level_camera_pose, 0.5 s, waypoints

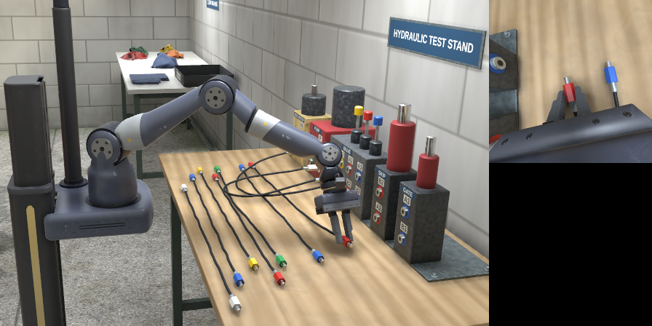R 276 655 1412, 19 86 -47, -93 0 -37, 20. Base. Camera 694, 1 30 95, 100 -2 0
R569664603519586453407500463020 B500500500

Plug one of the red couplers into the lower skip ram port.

R560650602536586465430500428000
